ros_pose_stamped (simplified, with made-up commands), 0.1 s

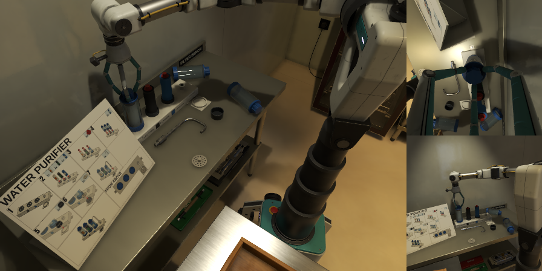R 716 -47 208, 0 0 -100, 47 -88 0, 47, tips 0 -30 199, 27 15 199, -26 15 199. Base. Camera 270 683 884, 15 -65 -74, -97 -23 0
pose: {position: {x: 0.7158, y: -0.0475, z: 0.2080}, orientation: {x: -0.970, y: -0.242, z: -0.001, w: 0.001}}
gripper: {position: 0.0472}
thumb: {thumb_x: 0.0000, thumb_y: -0.0297, thumb_z: 0.1986}
index: {index_x: 0.0266, index_y: 0.0148, index_z: 0.1993}
middle: {middle_x: -0.0259, middle_y: 0.0149, middle_z: 0.1993}
base: {forward: 0.0000, left: 0.0000, turn_left: 0.000}

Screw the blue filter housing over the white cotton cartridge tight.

pose: {position: {x: 0.7158, y: -0.0470, z: 0.2076}, orientation: {x: -0.852, y: -0.523, z: -0.001, w: -0.002}}
gripper: {position: 0.0504}
thumb: {thumb_x: 0.0000, thumb_y: -0.0310, thumb_z: 0.1996}
index: {index_x: 0.0274, index_y: 0.0151, index_z: 0.1992}
middle: {middle_x: -0.0266, middle_y: 0.0155, middle_z: 0.1992}
base: {forward: 0.0001, left: -0.0001, turn_left: 0.000}
